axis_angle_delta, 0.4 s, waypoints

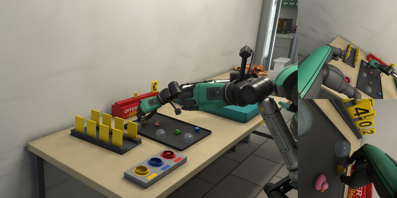R 649 -457 882, 23 -52 -82, 92 40 0, 11, tips 15 28 124, 15 65 126, 7 44 74, -10 40 66, -22 39 60. L 512 88 1190, -13 -89 -43, -99 11 5, 96, tips 15 12 123, 21 -106 124, 4 -106 125, -13 -107 122, -28 -104 102. Base. Camera 748 994 1480, -8 -94 -32, -100 7 5

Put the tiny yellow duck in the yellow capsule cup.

right position: 0.0 0.0 0.0; gripper: 0.3; thumb: 0.0 0.5 0.0; index: 0.0 -0.6 0.0; middle: 0.0 0.0 -0.1; little: 0.0 0.0 0.0
left position: 0.0 0.0 0.0
base: 0.0 0.0 0.0
